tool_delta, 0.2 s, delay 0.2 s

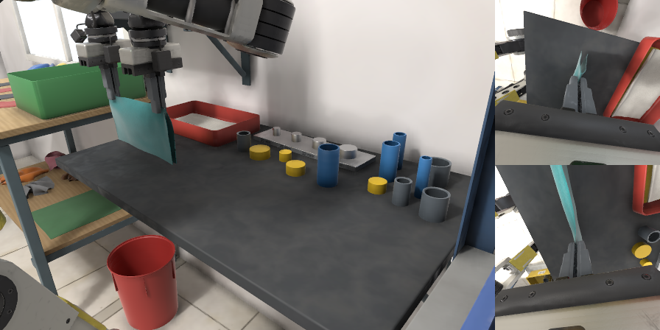R -192 196 752, 0 100 0, 69 0 72, 2. L -330 195 884, 0 100 0, 69 0 72, 2. Base. Camera 335, -2 41 91, 100 4 0

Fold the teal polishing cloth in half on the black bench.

R499500500500500500498 L499501500500500500498 B500500499
